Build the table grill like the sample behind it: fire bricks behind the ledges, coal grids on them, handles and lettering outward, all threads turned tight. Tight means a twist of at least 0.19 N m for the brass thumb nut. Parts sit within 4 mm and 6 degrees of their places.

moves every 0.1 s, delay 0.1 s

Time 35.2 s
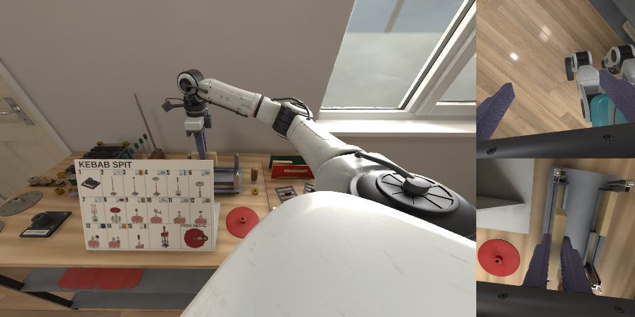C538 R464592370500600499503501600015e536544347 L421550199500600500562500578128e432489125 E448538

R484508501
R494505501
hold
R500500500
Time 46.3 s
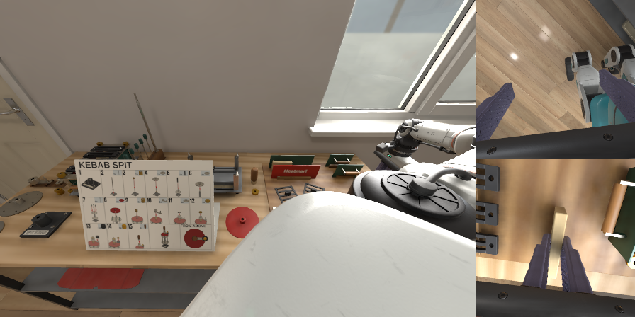C538 R645625362501600500502500600015e612537298 L421550199500600500562500578128e432489125 E448538

R498452500e501480494
R496451500
R484461503
R470474506
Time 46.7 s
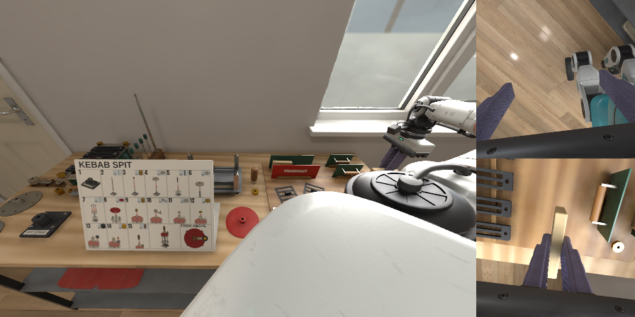C538 R644606363501600500502500600015e613528295 L421550199500600500562500578128e432489125 E448538

R458487509
R450495510
R447497510
R446497511e497496505
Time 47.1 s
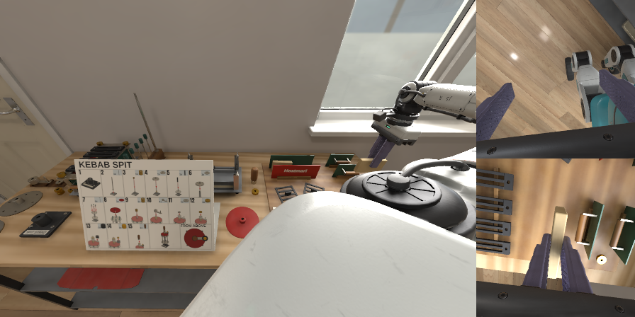C538 R627598366501600500502500600015e612521293 L421550199500600500562500578128e432489125 E448538

R446497511e497501509
R447498511
R447497511
R447497511
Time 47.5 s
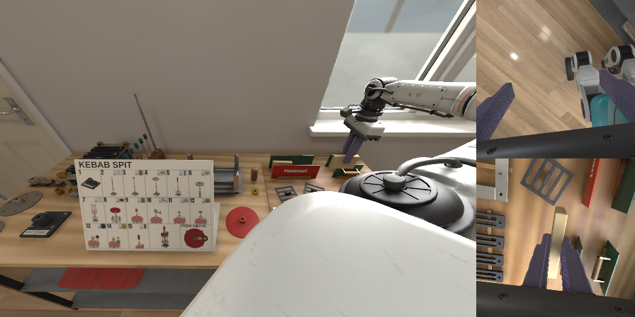C538 R603597371501600500501500600015e610520297 L421550199500600500562500578128e432489125 E448538

R447497510
R447497510
R447497511e488509525
R447497511e486513527
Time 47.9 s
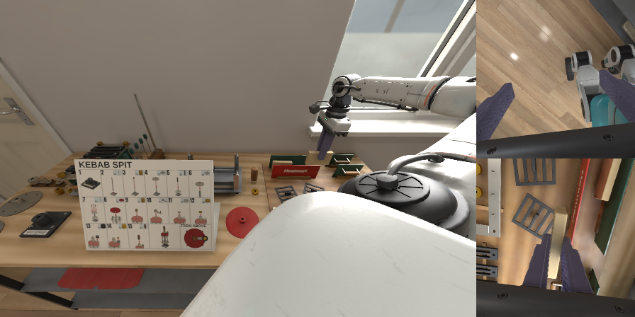C538 R580596376501600500502500600015e606520306 L421550199500600500562500578128e432489125 E448538

R446497511
R447497511
R447497511
R447498511
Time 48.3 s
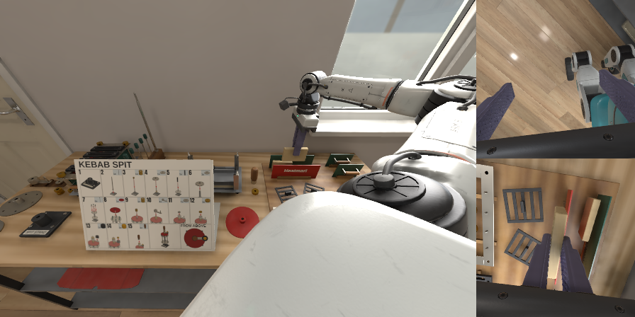C538 R556595381501600500502500600015e599526320 L421550199500600500562500578128e432489125 E448538

R447498511
R446497510
R446496510501500501500
R447497511e458521524
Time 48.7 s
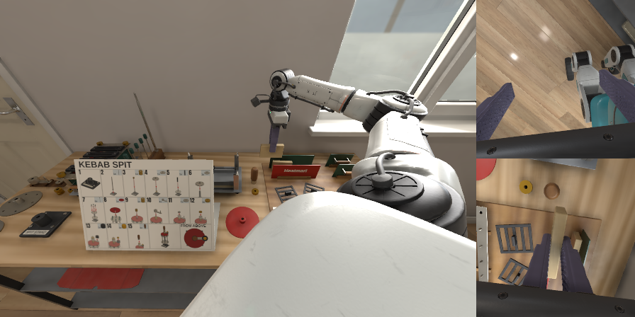C538 R533594386501600499502501600015e585537333 L421550199500600500562500578128e432489125 E448538

R447497511
R447497511
R447497511
R447497511
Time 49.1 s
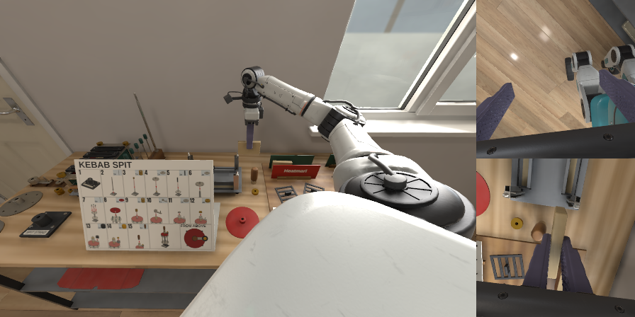C538 R509593391500600500502500600015e564546343 L421550199500600500562500578128e432489125 E448538

R450500510
R456503509
R470506506
R485508503
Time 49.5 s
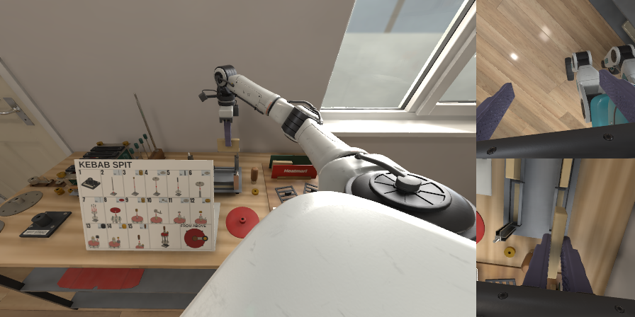C538 R486593396500600499502501600015e538547347 L421551199500600500562500578128e432489125 E448538

R495505502
hold
hold
hold
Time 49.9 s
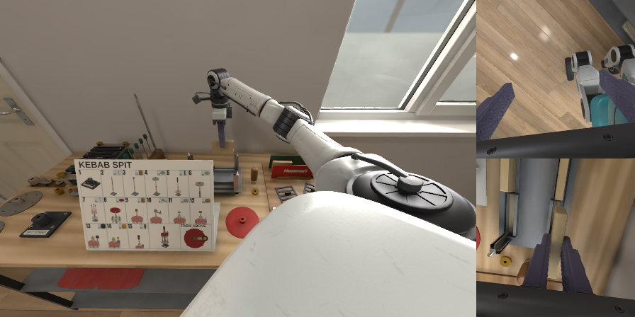C538 R483595396500600500502500600015e537547347 L421550199500600500562500578128e432489125 E448538

R501504499
R501511498
R500521499500501499500
R500528499
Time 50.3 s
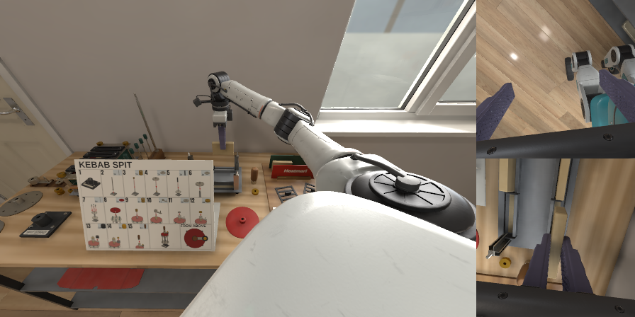C538 R484599396500600500502500600015e538548347 L421550199500600500562500578128e432489125 E448538

R500532499
R500531500
R500524500
R500516500
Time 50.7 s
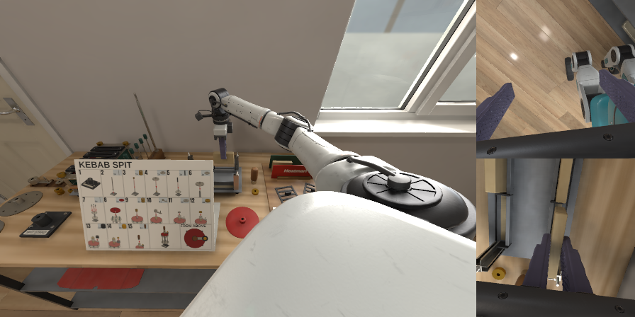C538 R484613396501600500503500600015e539553346 L421550199500600500562500578128e432489125 E448538

R500508500
hold
hold
hold
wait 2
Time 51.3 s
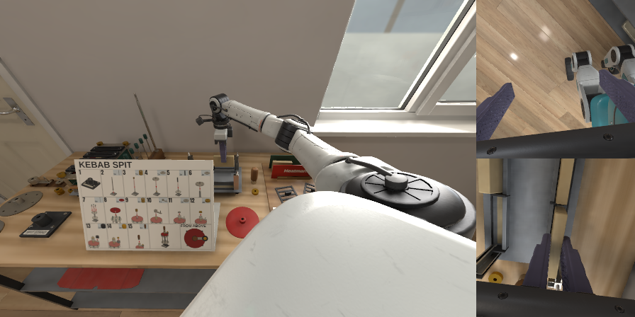C538 R484616396501600500502500600015e539555346 L421550199500600500562500578128e432489125 E448538

R500501500501500500500
R500503500
R500504500
R500505501500500501500
R500505500
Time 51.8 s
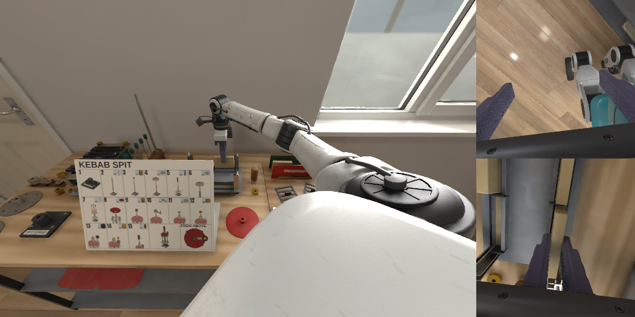C538 R484617396501600501502499600015e539556345 L421550199500600500562500578128e432489125 E448538

R501505500
R500505500
R500505500
R500505500
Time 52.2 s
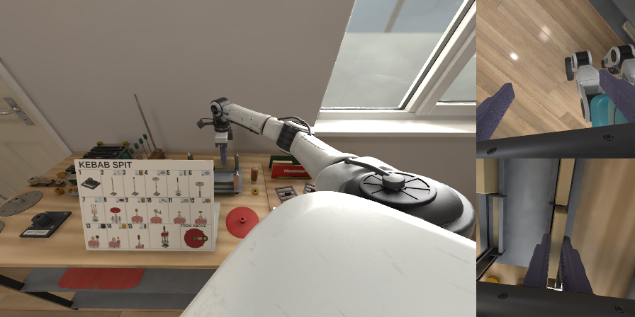C538 R484620396500600501502499600015e540556345 L421550199500600500562500578128e432489125 E448538

R500505500
R500505500
R500505500
R500505500
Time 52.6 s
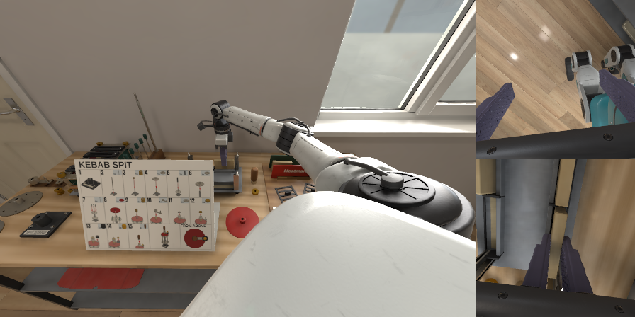C538 R484622396500600501502499600015e540557345 L421550199500600500562500578128e432489125 E448538

R500504500
hold
hold
hold
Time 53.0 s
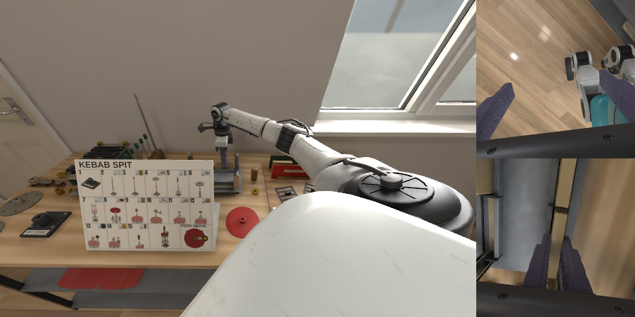C538 R484624396500600501502499600015e539558345 L421550199500600500562500578128e432489125 E448538

R500500500500500500510
hold
hold
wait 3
R500498500
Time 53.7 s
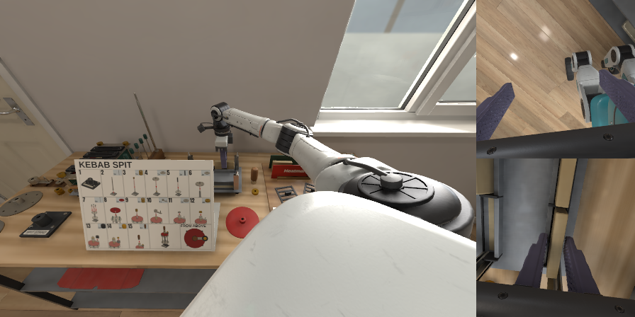C538 R484624396500600501502499600025e539558345 L421550199500600500562500578128e432489125 E448538

R500494500
R500483500
R500471500
R502462500499499500500
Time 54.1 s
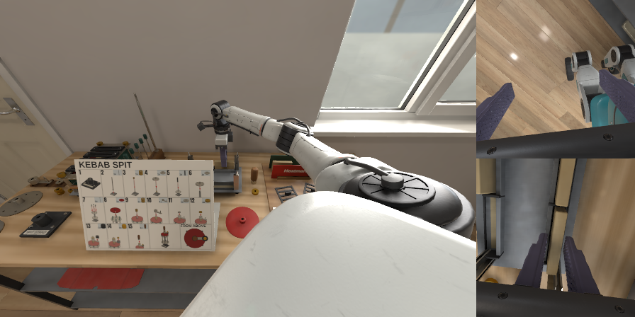C538 R484618396500600501502499600025e540555346 L421550199500600500562500578128e432489125 E448538

R505459500499496500500
R516467500499490500540
R530482501499482500540
R541494502500475500540
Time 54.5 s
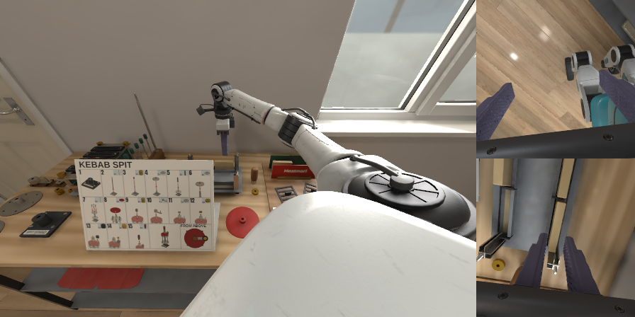C538 R489603396500600500491500600025e546550347 L421551199500600500562500578128e432489125 E448538

R548502502500471500540
R551505502499469499540
R551505503499469499540
R550505503500469500529
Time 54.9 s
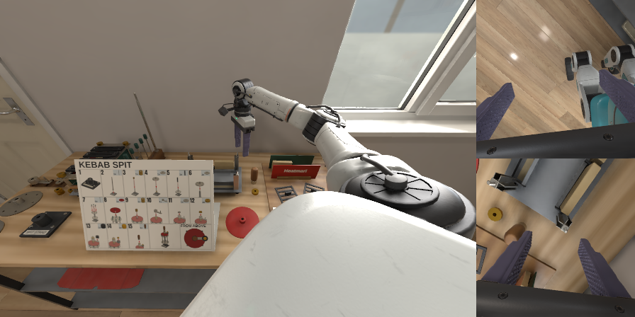C538 R507603397500600500454500589078e559548344 L421550199500600500562500578128e432489125 E448538

R550504503500469500500
R551504502500468500500
R551505502499468500500
R551505503499469500500
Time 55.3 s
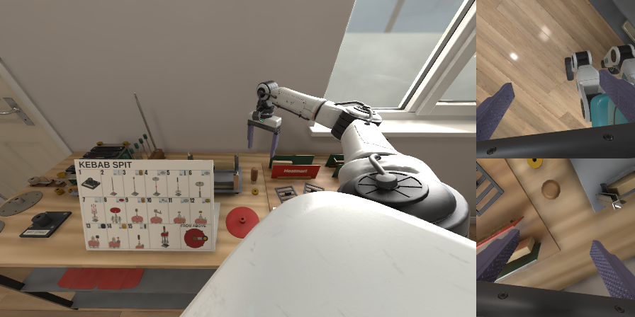C538 R529606398500600500418500558107e576543339 L421550199500600500562500578128e432490125 E448538

R549505503500470500500
R542504502500474499500
R530502501500481499500
R517501501500489500500
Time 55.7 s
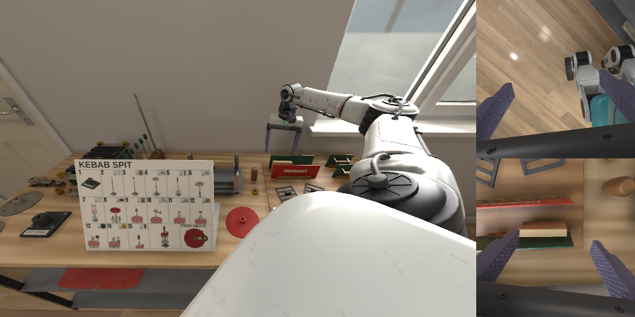C538 R550608399500600500402500517107e586537333 L421550199500600500562500578128e432490125 E448538

R507500501
R502501500500499500500
hold
R500500500
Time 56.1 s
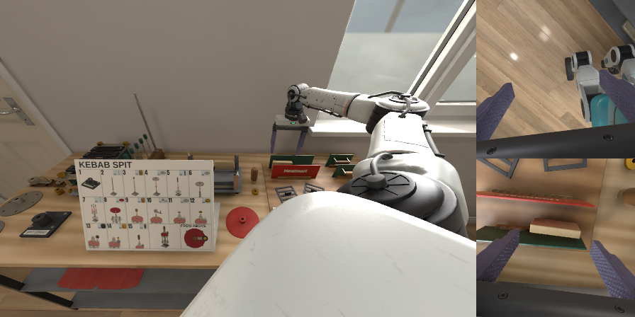C538 R555608399499600500400499507107e588536331 L421550199500600500562500578128e432489125 E448538

R500502499500500499500
R499506498
R499514498
R500523499
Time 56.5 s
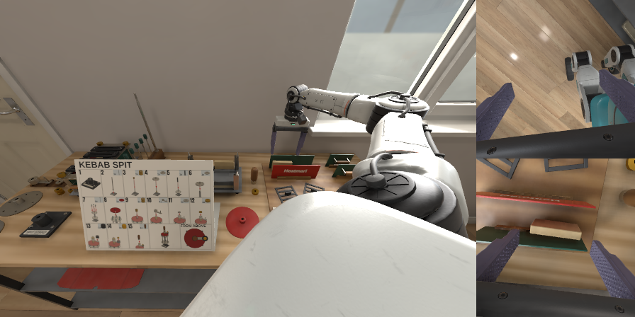C538 R555609399500600500400500507107e588536331 L421550199500600500562500578128e432489125 E448538

R500528500
R500528500
R500524500
R501520500
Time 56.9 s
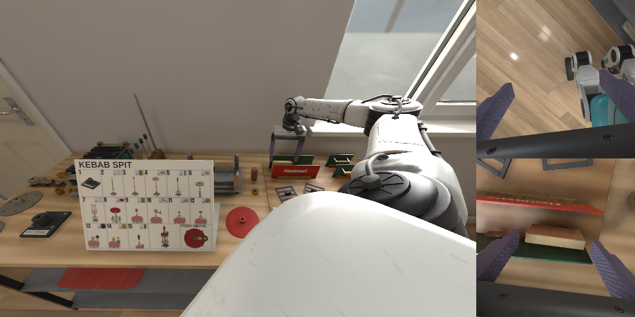C538 R555620398500600500400500507107e586537332 L421550199500600500562500578128e432489125 E448538

R500514500
R500509500
R500504500
hold
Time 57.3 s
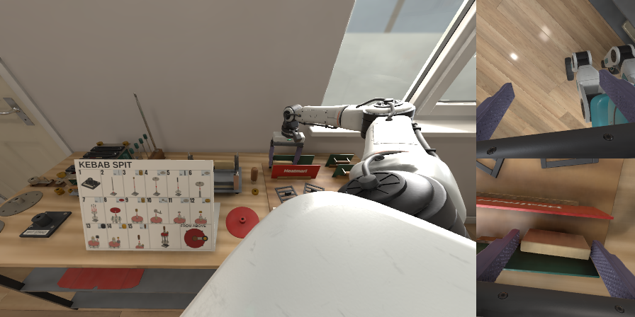C538 R555627398500600500400500507107e585539333 L421550199500600500562500578128e432489125 E448538

hold
R500499500500500500460
R500500500500500500460
R500500501500500500460
hold
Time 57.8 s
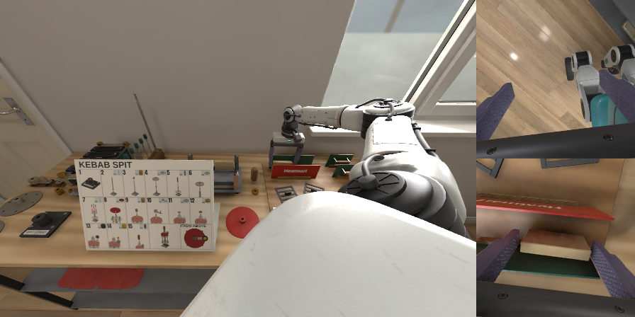C538 R555627398500600500400500507107e585539333 L421550199500600500562500578128e432489125 E448538

R500500500500500500460
R500500500500500500490
R500500500500500500490
R500500500500500499490
hold
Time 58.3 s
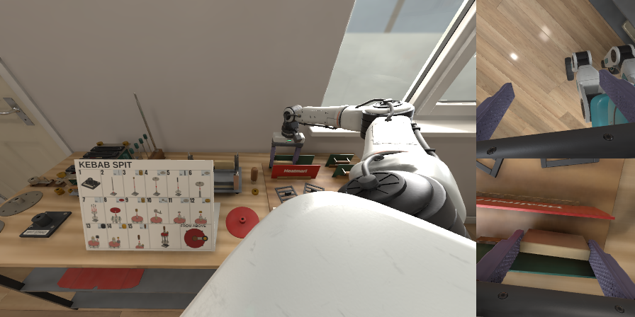C538 R555627398500600500400500507094e585539333 L421550199500600500562500578128e432489125 E448538

hold
R500500500
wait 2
R500498499500500501500
R500496498
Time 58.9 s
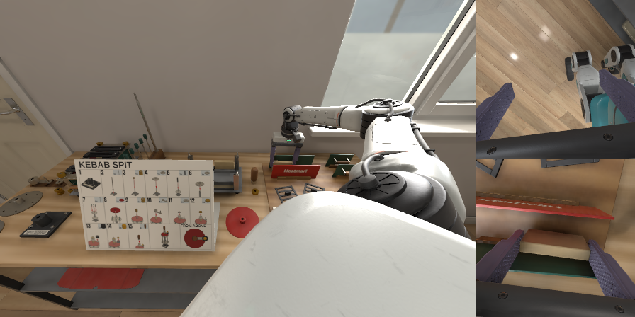C538 R555627398501600500400501507094e585539333 L421550199500600500562500578128e432489125 E448538

R500497495
R499498492
R499500492
R500500493
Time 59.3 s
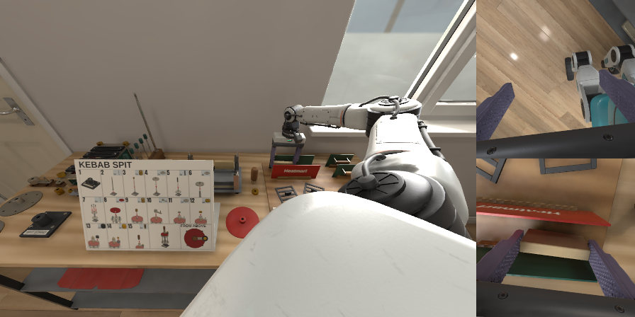C538 R555626395500600500400500507094e587536331 L421550199500600500562500578128e432489125 E448538

R500502495
R500503498500500500513
hold
hold
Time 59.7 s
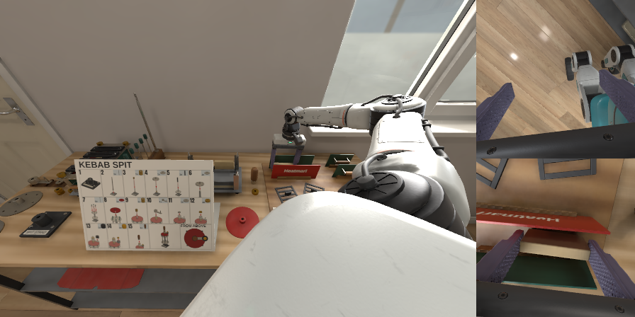C538 R555627394500600500400500507094e588536331 L421550199500600500562500578128e432489125 E448538

hold
hold
hold
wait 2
R500496500
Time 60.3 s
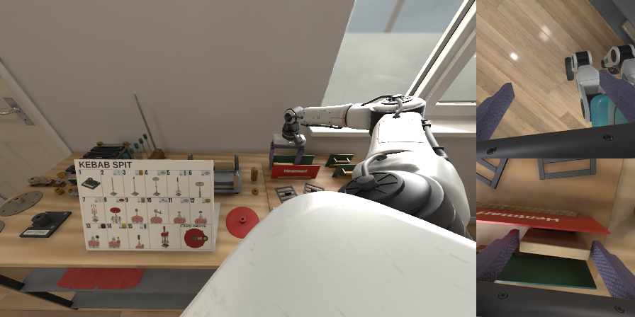C538 R555627394500600500400500507107e588536331 L421550199500600500562500578128e432489125 E448538

R500490500
R500482501
R500476500
R500472500500503500500
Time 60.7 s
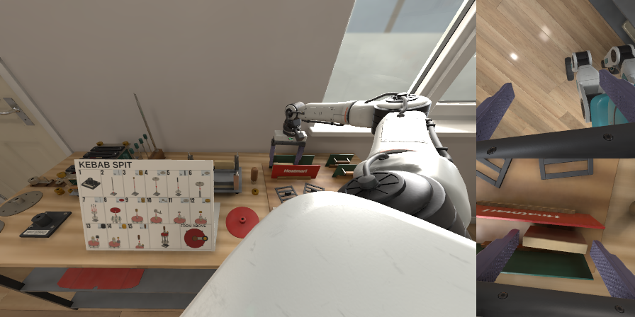C538 R555620394500600500400500507107e589534330 L421550199500600500562500578128e432489125 E448538

R500473500500508500460
R500482501499517500460
R500492500499525500460
R500498500500529500500
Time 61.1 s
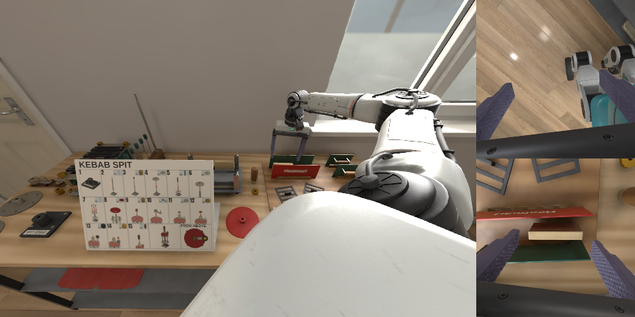C538 R555612395500600500403500526107e590533329 L421551199500600500562500578128e432489125 E448538

R500500500500531500460
R500500501500532500460
R500501501500532500460
R500500500500531500460
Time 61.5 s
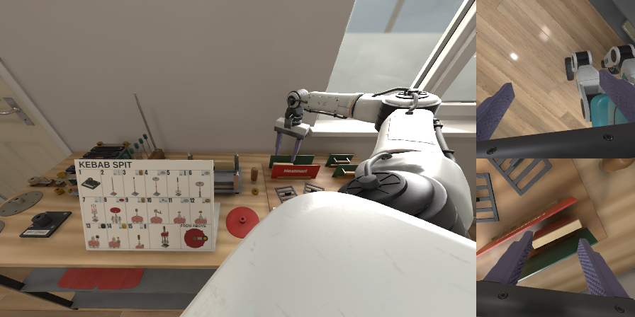C538 R555612395500600500426500567067e590533329 L421550199500600500562500578128e432489125 E448538

R499500500500531500460
R500500500500532500475
R500500501500532500500
R500500501500531500500
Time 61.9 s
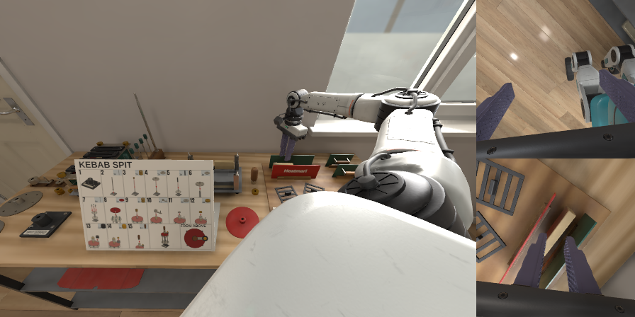C538 R555612395500600500466500594027e590533329 L421550199500600500562500578128e432489125 E448538

R500501500500529500500
R500501500500522500500
R500501500500514500500
R500501500500507500500
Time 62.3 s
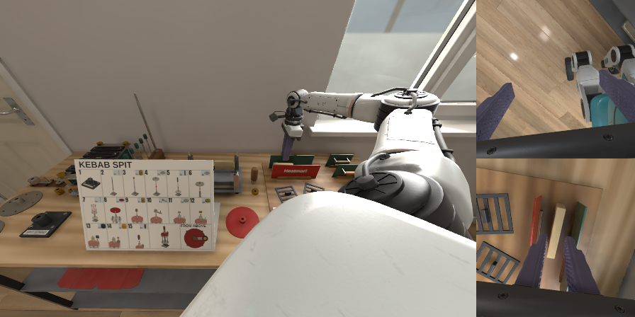C538 R555612395500600500503500600026e589533330 L421550199500600500562500578128e432489125 E448538

hold
hold
R500506500
R500513500
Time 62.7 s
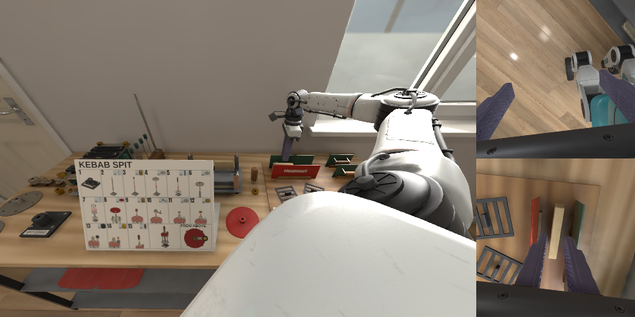C538 R555613395500600500507500600026e589533330 L421550199500600500562500578128e432489125 E448538

R500522500
R500527500
R500525500501500500500
R500520500
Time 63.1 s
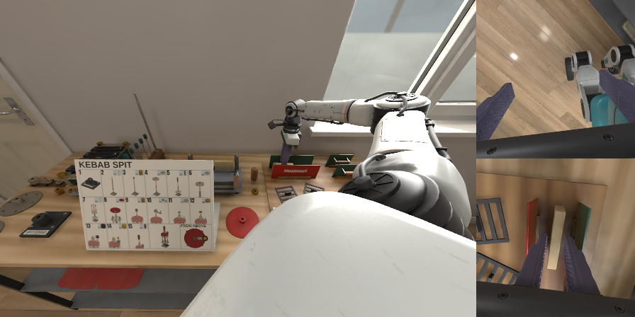C538 R555624395500600500507500600026e588535331 L421550199500600500562500578128e432489125 E448538

R500513500
R500506500
R500502500
hold
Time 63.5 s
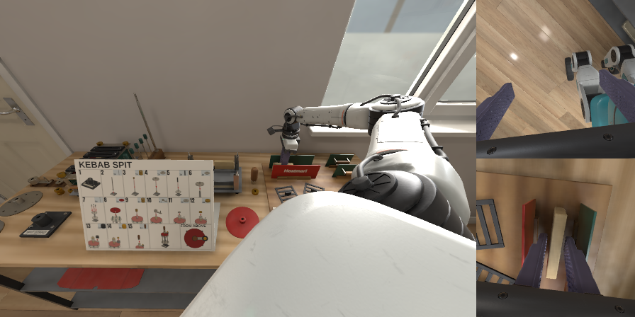C538 R555627395500600500507500600026e587536331 L421550199500600500562500578128e432489125 E448538

hold
R500500500500500500474
hold
hold
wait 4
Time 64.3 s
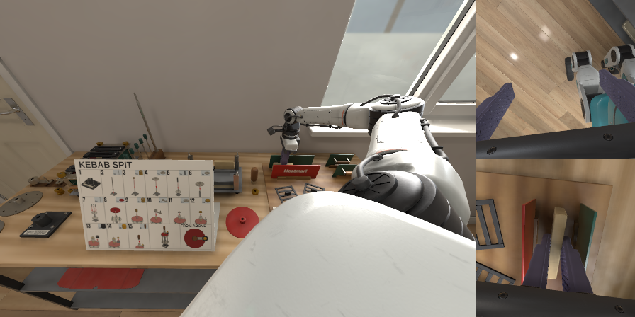C538 R555627395500600500507500600015e587536331 L421550199500600500562500578128e432489125 E448538

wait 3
R500495500
R500489500
R500475500
R500462500e507494495
R500453500e506495495
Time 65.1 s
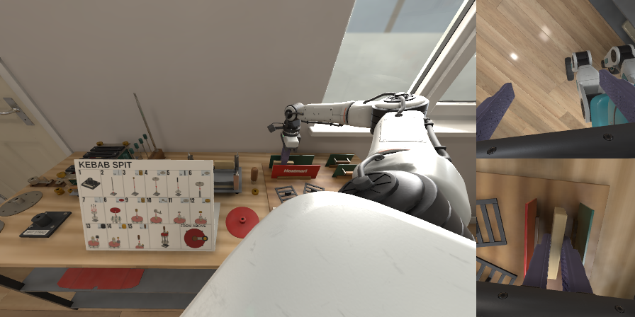C538 R555620395500600501507499600015e589533330 L421550199500600500562500578128e432489125 E448538

R497452499e504497497
R487460495
R475471491500499500500
R463483487
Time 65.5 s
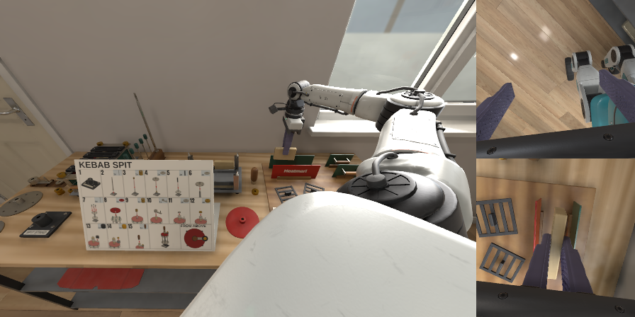C538 R552603394500600501507499600015e590533329 L421551199500600500562500578128e432489125 E448538

R454491484499499500500
R451495482
R451495482
R451494482500499501500
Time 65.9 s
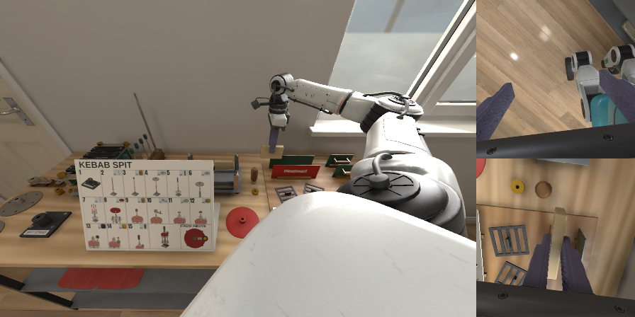C538 R534597388501600500506500600015e585537333 L421551199500600500562500578128e432489125 E448538

R451495482
R450495482500499500500
R450495482
R451494482500499500500
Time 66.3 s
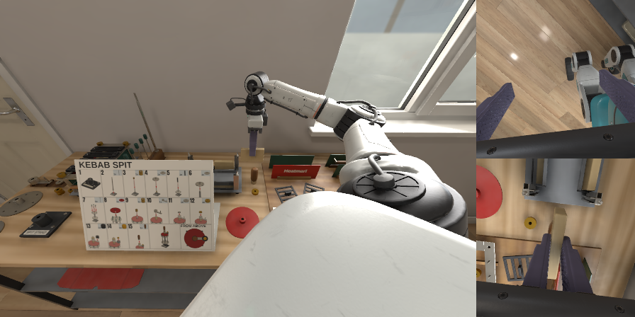C538 R509595379500600500504500600015e569546341 L421551199500600500562500578128e432489125 E448538

R452495482500499501500
R455498483500499501500e464505509
R460501486e469499507
R473504491500499500500
